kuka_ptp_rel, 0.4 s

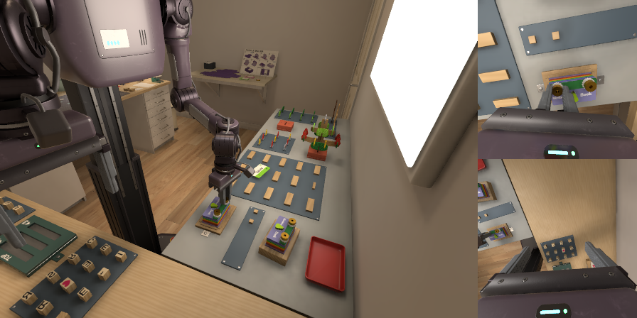R joints -26 128 17 123 -60 20 143, 398 -322 365, 0 0 -100, 0 -100 0, 110. L joints -6 5 -18 94 -43 -85 -122, 368 91 61, 0 0 -100, -6 -100 0, 20. Torso joints 938. Base. Camera 715 -398 595, -44 73 -53, 84 54 3

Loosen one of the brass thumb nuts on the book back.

L: PTP_REL {A1 -2.77, A2 -0.65, A3 -2.64, A4 2.17, A5 23.43, A6 -0.86, A7 30.85}
L: GRIP(12.6)
